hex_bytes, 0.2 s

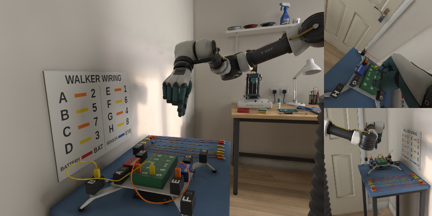R 55 106 565, -6 100 -8, -33 -9 -94, 3, tips 15 33 125, 15 61 126, 6 43 74, -10 40 66, -21 39 59. Base. Camera 324, -1 16 99, 100 4 0

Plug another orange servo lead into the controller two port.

8047E07F77F6802800F658008008008008008008008008008008008008008008006B76F37AB
